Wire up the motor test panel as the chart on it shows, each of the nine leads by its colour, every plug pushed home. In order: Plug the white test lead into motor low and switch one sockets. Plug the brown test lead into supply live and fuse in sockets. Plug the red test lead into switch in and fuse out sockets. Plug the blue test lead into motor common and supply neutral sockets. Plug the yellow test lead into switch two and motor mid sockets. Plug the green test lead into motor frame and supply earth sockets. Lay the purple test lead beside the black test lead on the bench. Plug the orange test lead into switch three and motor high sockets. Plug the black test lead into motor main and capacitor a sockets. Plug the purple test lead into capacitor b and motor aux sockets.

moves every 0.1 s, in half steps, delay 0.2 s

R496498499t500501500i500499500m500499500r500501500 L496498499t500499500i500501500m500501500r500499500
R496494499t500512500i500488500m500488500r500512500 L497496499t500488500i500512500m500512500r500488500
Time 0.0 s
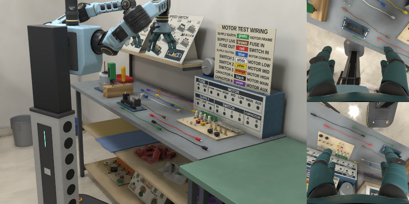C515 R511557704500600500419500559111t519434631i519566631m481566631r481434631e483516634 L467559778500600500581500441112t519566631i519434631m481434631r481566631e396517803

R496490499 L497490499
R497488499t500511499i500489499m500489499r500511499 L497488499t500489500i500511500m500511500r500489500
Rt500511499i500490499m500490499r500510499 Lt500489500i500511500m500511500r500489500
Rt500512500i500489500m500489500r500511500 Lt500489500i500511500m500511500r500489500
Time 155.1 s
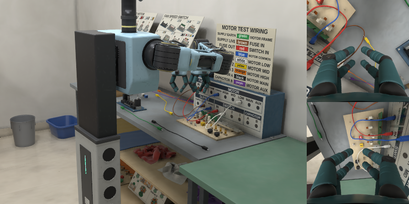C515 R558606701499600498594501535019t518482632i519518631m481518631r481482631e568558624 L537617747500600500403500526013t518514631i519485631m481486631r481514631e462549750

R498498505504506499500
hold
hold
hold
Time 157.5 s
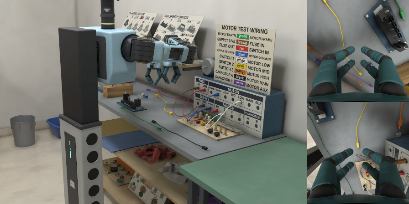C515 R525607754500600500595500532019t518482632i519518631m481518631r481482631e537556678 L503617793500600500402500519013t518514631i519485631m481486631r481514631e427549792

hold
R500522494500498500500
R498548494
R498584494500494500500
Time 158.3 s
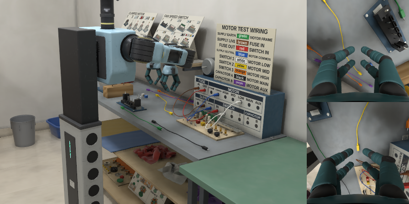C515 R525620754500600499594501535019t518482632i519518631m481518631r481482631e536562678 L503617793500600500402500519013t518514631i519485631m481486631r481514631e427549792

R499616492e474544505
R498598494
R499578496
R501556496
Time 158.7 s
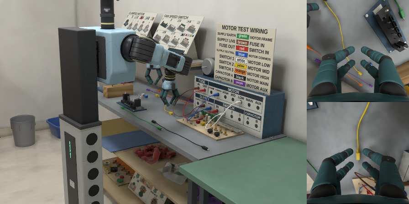C515 R525641753500600499592501538019t518482632i519518631m481518631r481482631e533571678 L503617793500600500402500519013t518514631i519485631m481486631r481514631e427549792

R501536497
R501520496
hold
hold
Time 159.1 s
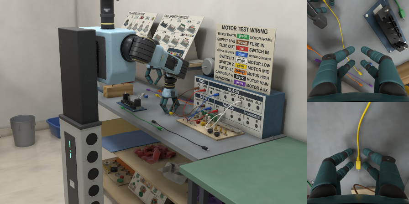C515 R525650753500600500592500538019t518482632i519518631m481518631r481482631e529575679 L503617793500600500402500519013t518514631i519485631m481486631r481514631e427549792

Rt500499500
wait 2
R499502498t500505500i500495500m500495500r500505500
R499504498
Rt500505500i500495500m500495500r500505500
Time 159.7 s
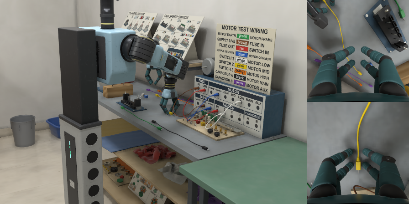C515 R525651753500600500592500539019t518482631i519518631m481518631r481482631e529575679 L503617793500600500402500519013t518514631i519485631m481486631r481514631e427549792

Rt500506500i500495500m500495500r500505500
Ri500495500m500495500r500505500
Rt500506500i500495500m500495500r500506500
Rt500506500i500495500m500500499r500501500
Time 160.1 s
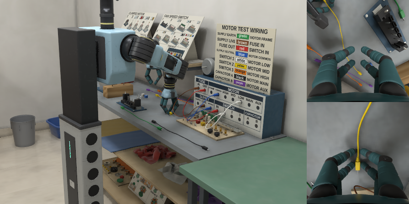C515 R524651753500600500592500539007t518489631i519512631m481513631r481486631e528575679 L502617793500600500402500519013t518514631i519485631m481486631r481514631e427549792

Ri500495500m500500499
Rt500505497i500492496m500490496r500510496
Rt500515491i500478487m500474488r500525487
Rt500523485i500466476m500463477r500537476
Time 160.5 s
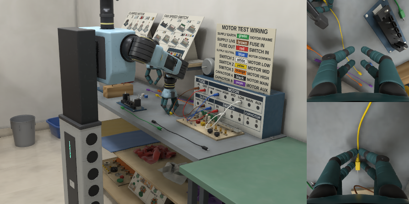C515 R524651753500600500592500538000t518494632i519508632m481513631r481487632e528575679 L503617793500600500402500519013t518514631i519485631m481486631r481514631e427549792

Rt500525484i500464473m500462473r500539473
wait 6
R501496497
R501490497
R501478497
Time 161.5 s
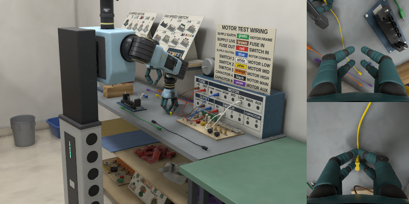C515 R524651753500600500592500538000t518496630i519505630m481510631r481488631e528575679 L503617793500600500402500519013t518514631i519485631m481486631r481514631e427549792

R497464499
R498456501
R496454501
R498466501
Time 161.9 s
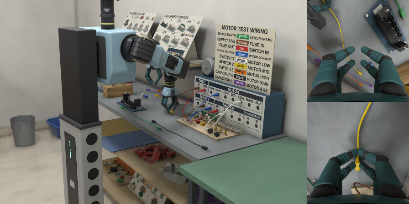C515 R525647753500600500592500539000t518496630i519505630m481510631r481488631e530575679 L503617793500600500402500519013t518514631i519485631m481486631r481514631e427549792

hold
hold
R499498496
hold
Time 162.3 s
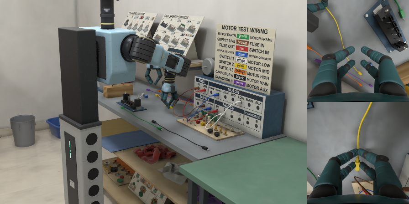C515 R524642754500600500592500538000t518496630i519505630m481510631r481488631e531572679 L503617793500600500402500519013t518514631i519485631m481486631r481514631e427549792

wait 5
R497482492
R494464489500502500500
R492438484500506500500e526474489
R488422479500510500500e529468487
